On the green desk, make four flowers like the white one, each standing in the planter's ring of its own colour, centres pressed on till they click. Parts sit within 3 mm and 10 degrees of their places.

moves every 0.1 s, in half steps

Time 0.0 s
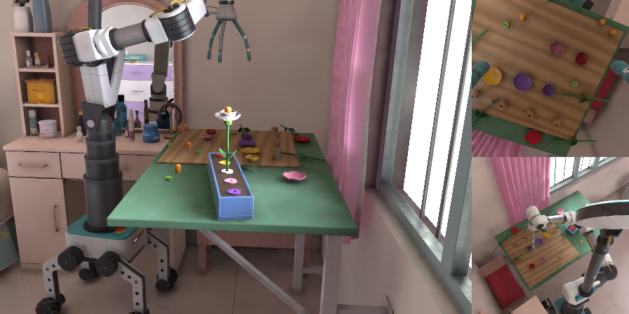C517 R490532701500600500522500597175t500404700i583548700m417548700e450498628

R498498502
R498494502t500506500i495497500m505497500
R498490502t500512500i490494500m510494500e496486498
R498488504t500512500i490494500m510494500e494482496
Rt500511500i491495500m509495500
Rt500511500i490495500m510495500
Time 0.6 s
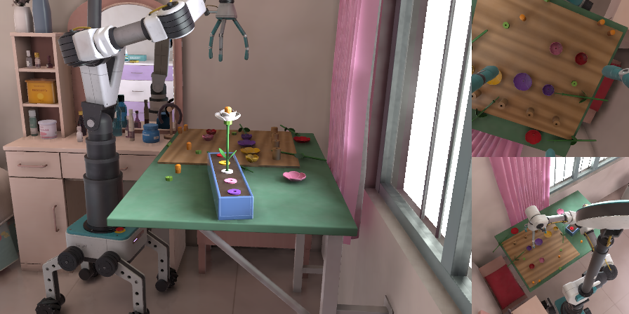C517 R489531701500600500522500598152t500418700i572541700m428541700e449496628

R498496502t500511500i490495500m510495500
Rt500511500i491495500m509495500
Rt500511500i491494500m509494500
Rt500511500i491494500m509494500
Rt500511500i490494500m510494500
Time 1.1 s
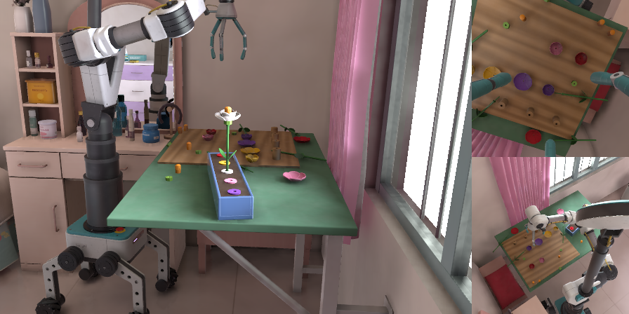C517 R489530701500600500522500598116t500436700i556532700m444532700e449496628

Rt500511500i490494500m510494500
R496496504t500511500i490494500m510494500
Rt500511500i490494500m510494500
Rt500512500i490494500m510494500
Rt500512500i490494500m510494500
